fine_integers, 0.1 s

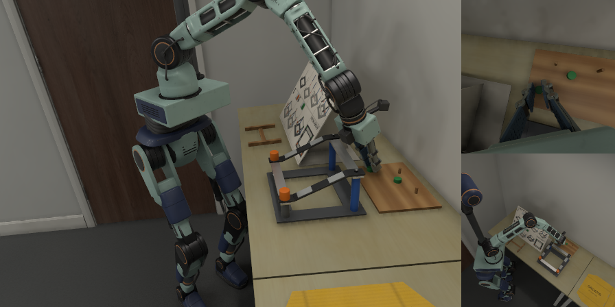R 620 231 33, 11 41 -90, 96 -27 -1, 18. Base. Camera 1054 -613 566, -70 55 -46, 66 75 -11
62044,23146,3297,-22524,-17066,-4972,1832,0,0,0

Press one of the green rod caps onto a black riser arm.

62045,23143,3897,-22544,-17060,-4979,0,-13,2,0
